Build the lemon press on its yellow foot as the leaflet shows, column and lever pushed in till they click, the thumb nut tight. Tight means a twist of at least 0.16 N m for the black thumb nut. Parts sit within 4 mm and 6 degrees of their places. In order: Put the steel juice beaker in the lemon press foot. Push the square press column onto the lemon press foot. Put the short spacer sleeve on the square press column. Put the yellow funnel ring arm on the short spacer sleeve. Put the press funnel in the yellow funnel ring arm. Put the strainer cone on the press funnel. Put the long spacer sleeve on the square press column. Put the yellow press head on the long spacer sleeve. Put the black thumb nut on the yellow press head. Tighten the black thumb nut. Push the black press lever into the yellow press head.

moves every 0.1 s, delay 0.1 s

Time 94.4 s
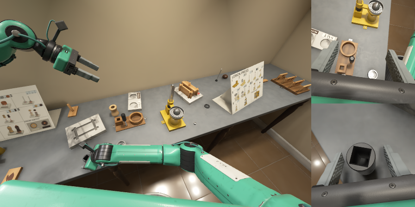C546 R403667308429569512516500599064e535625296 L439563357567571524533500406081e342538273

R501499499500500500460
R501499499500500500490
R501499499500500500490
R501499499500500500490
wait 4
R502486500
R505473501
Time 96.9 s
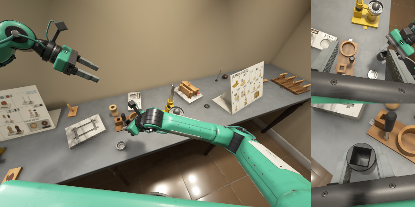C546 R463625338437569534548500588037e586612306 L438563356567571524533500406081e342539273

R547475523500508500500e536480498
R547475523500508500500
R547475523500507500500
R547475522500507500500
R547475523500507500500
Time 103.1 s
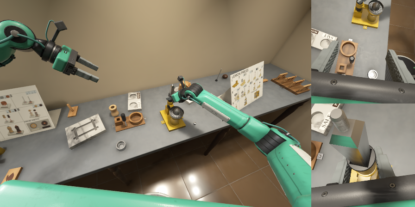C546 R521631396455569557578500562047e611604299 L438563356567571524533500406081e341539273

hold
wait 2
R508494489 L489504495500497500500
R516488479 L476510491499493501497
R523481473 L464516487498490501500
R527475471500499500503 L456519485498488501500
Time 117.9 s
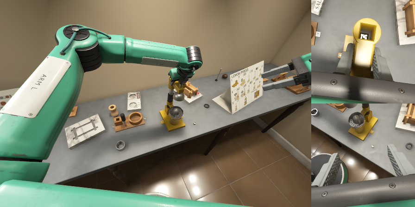C546 R597562341439571536551500586080e657562241 L524596386484586549595500531030e443530337

L499522498
L499521498
L499515498
L498509498
L498505498
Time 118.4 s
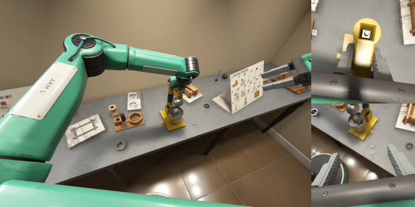C546 R597562341439571536551500586080e657562241 L524607386484586549595500531030e444536338

L499504498
L499502498
hold
hold
L499497499500500500500
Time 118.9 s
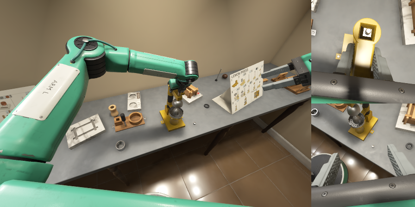C546 R597562341439571536551500586080e657562241 L524609387484586549595500531030e444537338

hold
hold
hold
L498499499500500499523
hold
L499499499500500500500
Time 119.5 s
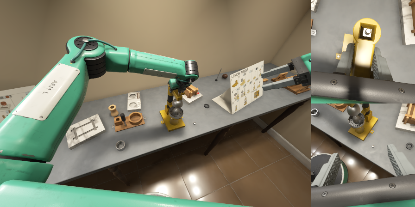C546 R597562341439571536551500586080e657562241 L524609387484586549595500531031e444537338

hold
hold
hold
hold
L498487498
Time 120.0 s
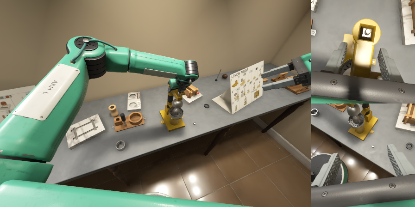C546 R597562341439571536551500586080e657562241 L524609387484586549595500531053e445537338

L497473498
L491464498500502499500
L483464496500505499503
L469470494502510499500
L456478492503514499504
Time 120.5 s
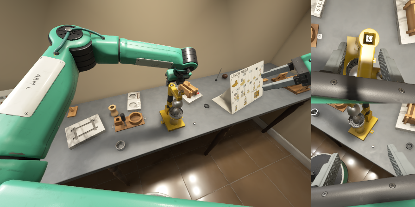C546 R597562341439570536551500586080e657562241 L520595386488586550597499526056e438530337

L449484491503516498500
L448485490503518498500e431492485
L449486489503518499500e433496481
L449486488503517499504e432500476
L448487489502517498500e433504471
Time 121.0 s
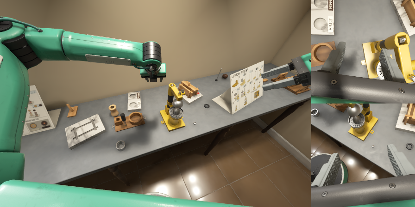C546 R597562341439570536551500586080e657562241 L494587381506582556600496494062e404524331

L447486489502518498503e434507465
L447486489503518499500e437511461
L448486488503518499500e441513457
L449486488503517498500e446516454
L448486488503517498504e450519451
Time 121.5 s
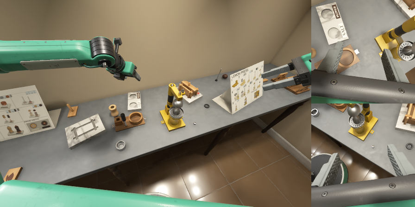C546 R598562341439570536551500586080e658562241 L466580376527579554592495462065e369528311

L448486488503518499500e457521451
L448485488503518499503e463522451
L448486488503518498500e469522452
L449486488503518498500
L449486488504518499500
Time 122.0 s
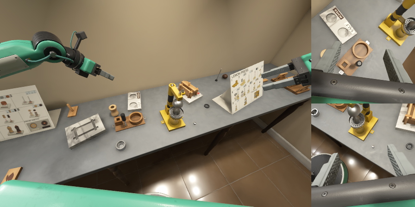C546 R598562341439571536551500586080e658562241 L439573370546576546575495434072e345540284

L449486487504518499505
L448486487503518499500
L447486487503518499500
L449486487504518499500
L452487487503517499503
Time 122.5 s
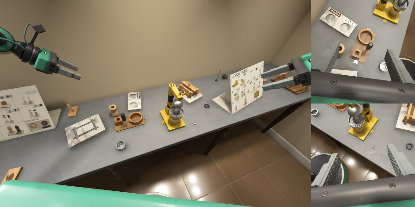C546 R598562341439571536551500586080e658562241 L411565364561572533550498413077e337549266

L462490489502513500500
L474493493502509500500
L488496496501505500500
hold
hold
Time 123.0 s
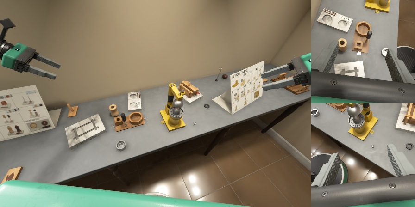C546 R598562341439571536551500586080e658562241 L396562360567570524533500406080e336551261

hold
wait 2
L501500499
L501500500
hold
L501499499
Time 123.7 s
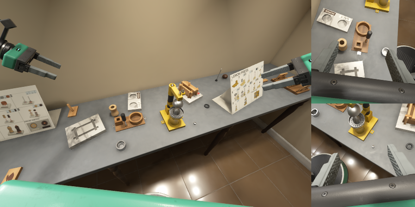C546 R598562341439571536551500586080e658562241 L396562361567570524533500406080e336551261

hold
hold
hold
B499497502
B499493503
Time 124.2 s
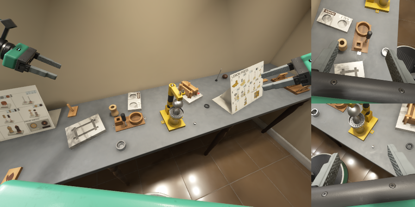C546 R598562341439571536551500586080e658562241 L397562361567570524533500406080e336551261

B498490505
B498487507
B497483509
B497479511
B496476512
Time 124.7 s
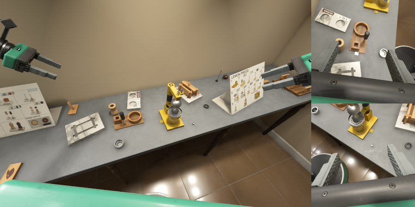C546 R598562341439571536551500586080e657562241 L397562361567570524533500406080e336551262

B495473514
B495470516
B495467517
B494463519
B493460521
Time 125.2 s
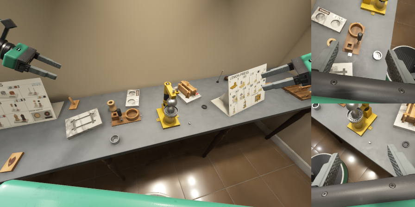C546 R598562341439571536551500586080e656562241 L397562361567570524533500406080e335551263

B493457522
B493455523
B492452525
B492449527
B492446528
